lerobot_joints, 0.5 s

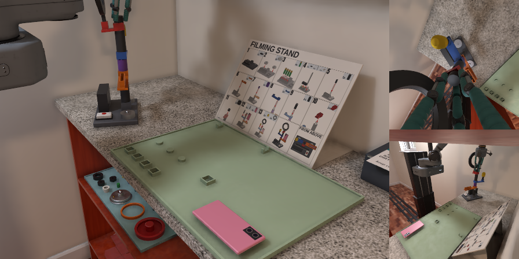R joints -5 -36 33 81 -10 80 118, 486 323 1228, -15 14 -98, 95 -25 -18, 31. Torso joints 980. Camera -2 -810 1386, 52 74 -43, 82 -57 -1
{"j1.pos": -4.9, "j2.pos": -35.7, "j3.pos": 32.9, "j4.pos": 80.9, "j5.pos": -10.4, "j6.pos": 80.5, "j7.pos": 118.1, "grip.pos": 24, "t1.pos": 979.8}

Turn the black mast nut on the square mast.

{"j1.pos": -4.1, "j2.pos": -36.7, "j3.pos": 34.4, "j4.pos": 83.5, "j5.pos": -8.1, "j6.pos": 75.8, "j7.pos": 118.9, "grip.pos": 18, "t1.pos": 980.0}
